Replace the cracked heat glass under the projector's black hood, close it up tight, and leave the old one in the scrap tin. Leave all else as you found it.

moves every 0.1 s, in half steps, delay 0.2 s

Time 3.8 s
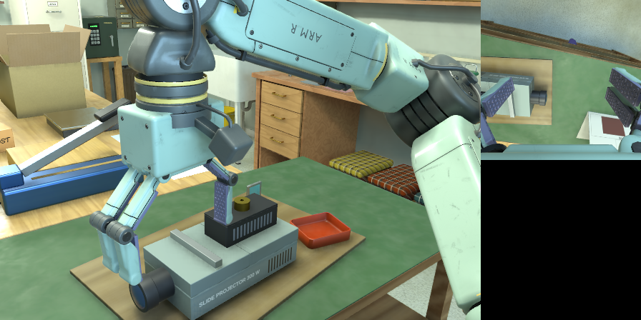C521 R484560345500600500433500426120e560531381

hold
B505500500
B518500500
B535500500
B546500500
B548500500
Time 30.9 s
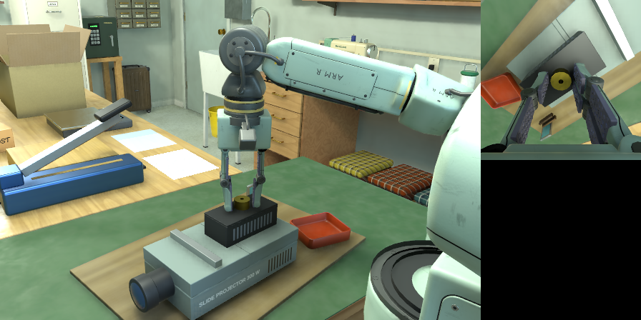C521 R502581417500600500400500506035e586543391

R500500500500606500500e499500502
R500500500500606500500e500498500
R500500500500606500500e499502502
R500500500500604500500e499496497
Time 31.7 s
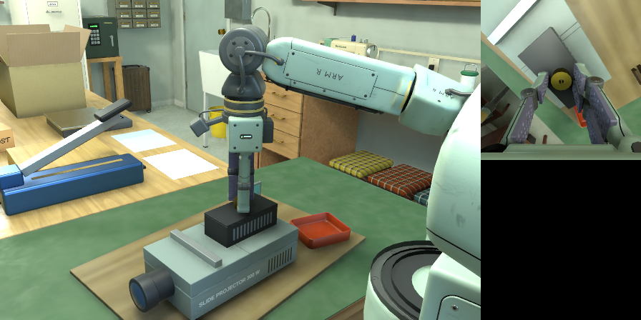C521 R502581417500600500502500600035e586543391

R500500500500604500500e499502502
R500500500500606500500e499504502
R500500500500606500500e498498499
R500500500500606500500e499500502
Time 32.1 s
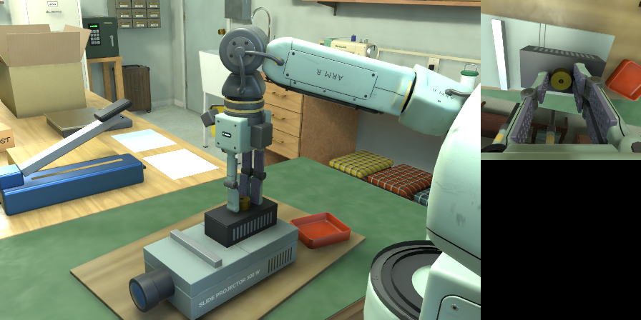C521 R502581417500600500571500571035e586543391

R500500500500606500500e499494497
R500500500500606500500e499502502
R500500500500600500484e498498499
R499500502500566500500e497498501
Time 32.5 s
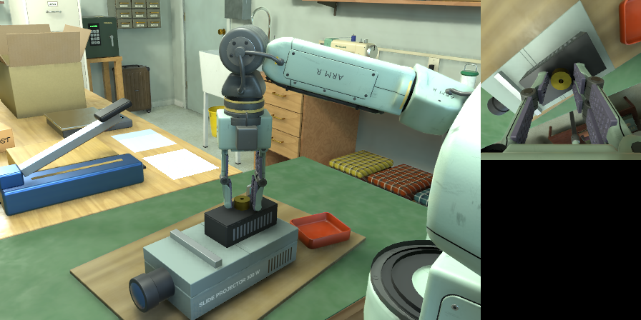C521 R502581417500600500599500511035e586543391

R500500500500522500500e498508506
R500500500500464500500
R500500500500418500500
R500500500500396500500e493532517
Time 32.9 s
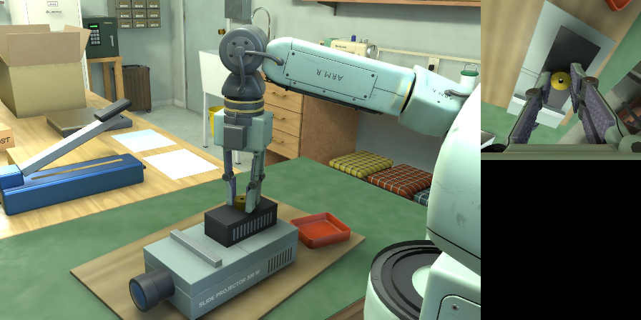C521 R502581417500600500593500463026e586543391

R500500500500392500500e499506502
R500500500500392500490e499494497
R500500500500392500500e502494497
R500500500500392500500e498504503
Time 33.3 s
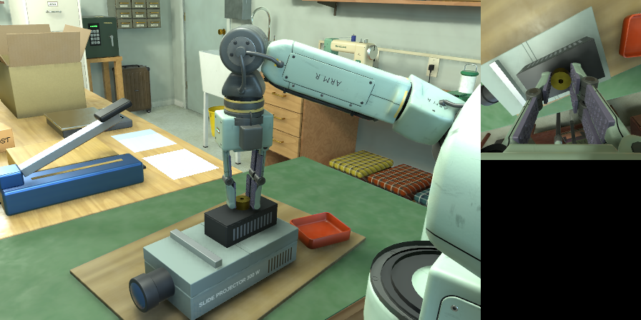C521 R502581417500600500592500539025e585548394

R500500500500392500500e500502500
R501500498500392500500e502494497
R501500498500390500500e500498500
R501500498500390500500e500500500
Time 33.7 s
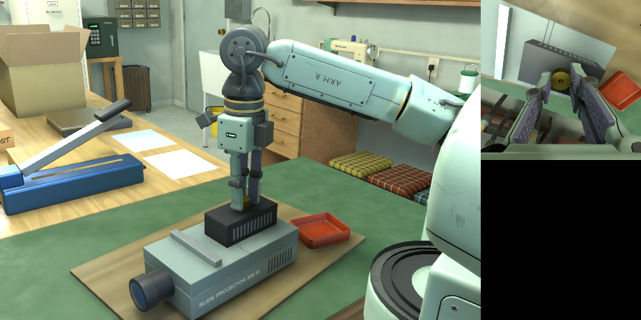C521 R502581417500600500538500592025e585548394

R501500498500392500500e499504502
R501500498500392500500e499496497
R501500498500390500500e499504502
R501500498500392500500e500500500
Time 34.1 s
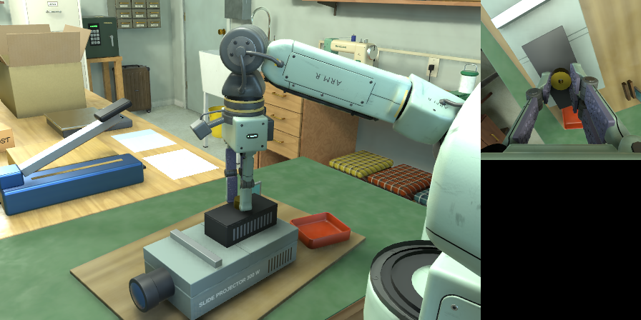C521 R502581417500600500470500595025e585548394

R501500498500390500500e500500500
R501500498500390500500e501496498
R501500498500392500500e499504502
R501500498500390500500e500500500
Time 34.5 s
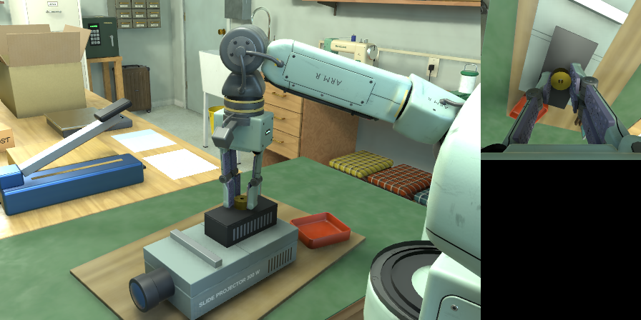C521 R502581417500600500407500537025e585548394

R500500500500392500500e499494497
R500500500500390500500e500498500
R500500500500390500500
R500500500500392500500e497508505
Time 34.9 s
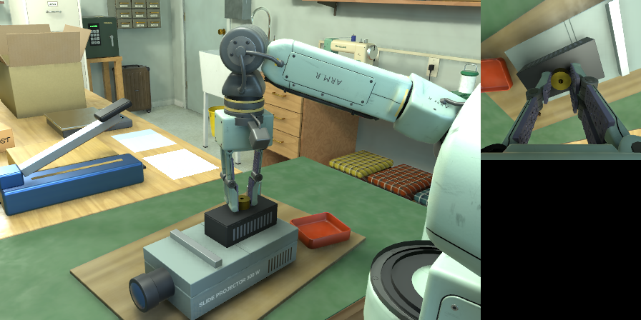C521 R502581417500600500409500459025e585547394

R500500500500400500500
R500500500500434500500e498506503
hold
hold
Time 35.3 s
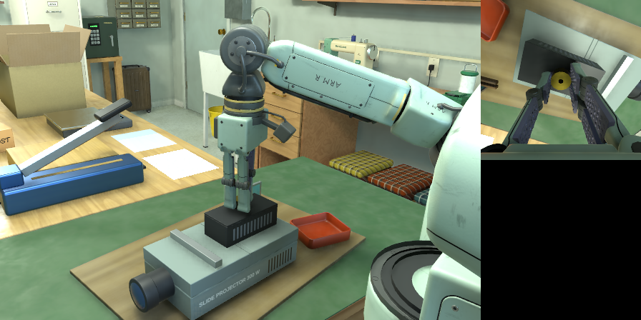C521 R502581417500600500459500409025e584550395

hold
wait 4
R500502500500508500510
R500502500500522500500
R500500500500554500500
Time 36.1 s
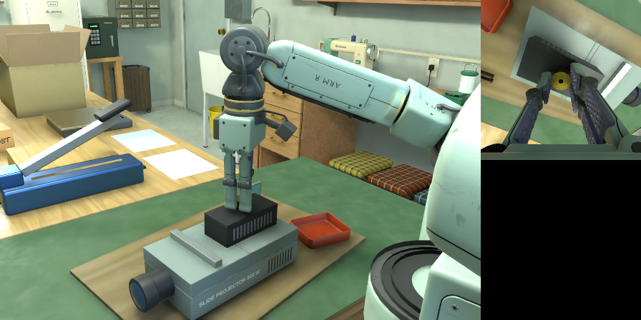C521 R502581417500600500464500407025e584550395

R500500500500586500500
R500500500500604500500
R502500501500606500500e504472483
R500500500500604500500e502488494
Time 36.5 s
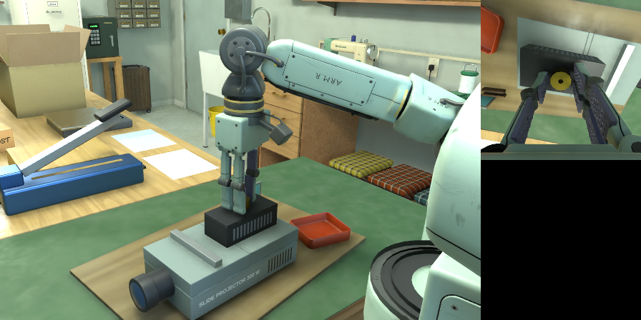C521 R502581417500600500440500420035e585547393

R500500500500606500500e499502502
R501500498500606500500e501498498
R501500498500608500500e500502500
R500498500500606500500e500500500
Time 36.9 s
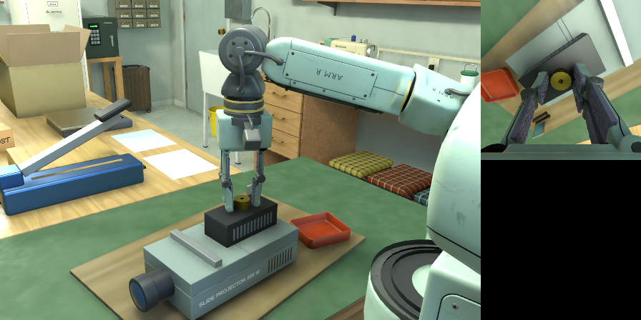C521 R502581417500600500400500494035e586543391

R500500500500606500500e500500500
R500500500500606500500e500500500
R500500500500606500500e501498498
R500500500500608500500e501506503
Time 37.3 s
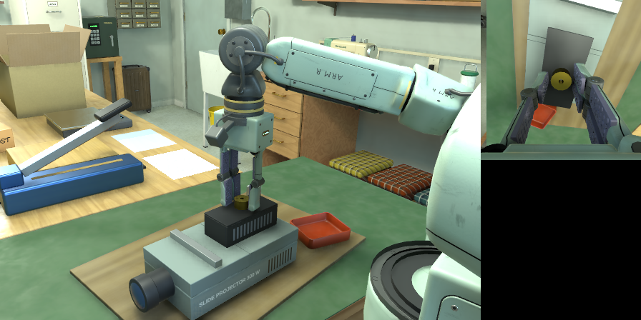C521 R502581417500600500425500566035e586543391

R500500500500606500500e499502502
R498500499500606500500e499502502
R498500499500608500500e499494497
R500500500500608500500e500500500
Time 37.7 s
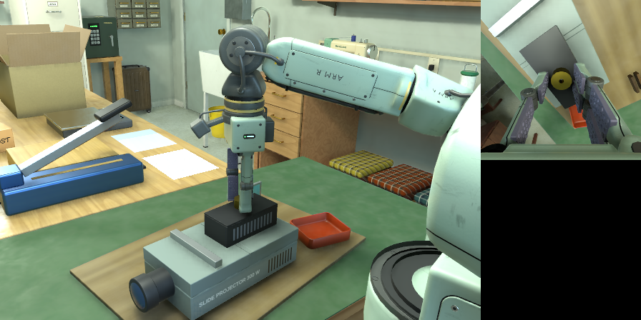C521 R502581417500600500492500600035e586543391

R500500500500606500500e501504503
R499500502500606500500e500500500
R499500502500606500500e500500500
R500500500500606500500e499496497
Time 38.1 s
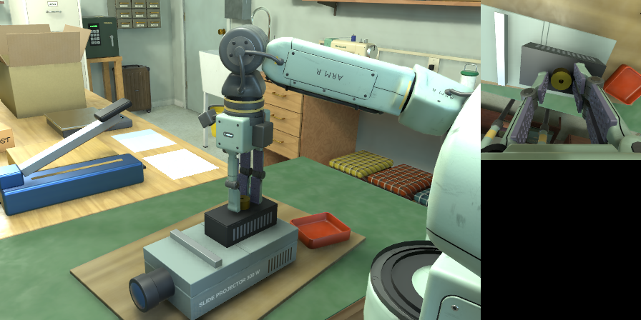C521 R502581417500600500557500582035e586543391

R500500500500608500500e499504502
R500500500501606498500e500500500
R500500500500600500482e501504503
R500500500500568500500e501504503
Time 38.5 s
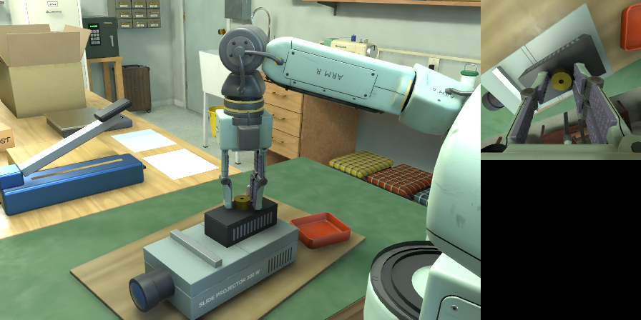C521 R502581417500600500600500510035e586543391

R500500500500526500500
R500500500500466500500
R500500500500418500500
R500500500500394500500e495518511
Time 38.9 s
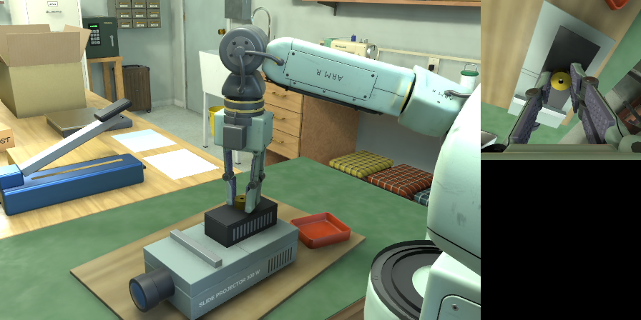C521 R502581417500600500592500462026e585543392

R500500500500392500500
R500498500500392500500e500500500
R500498500500390500500e501496498
R500498500500392500500e503492495
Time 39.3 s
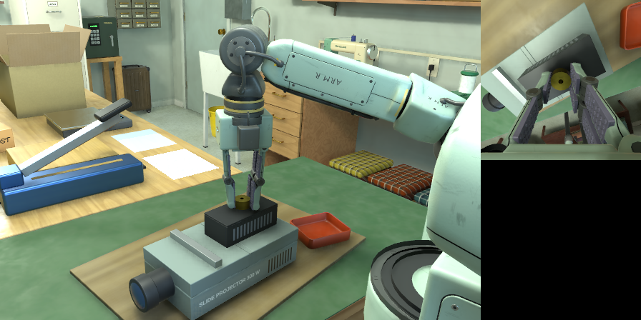C521 R502581417500600500596500527025e585548394

R500498500500390500500e499504502
R500498500500392500500e500502500
R500498500500392500500e502494497
R501498498500392500500e501498498
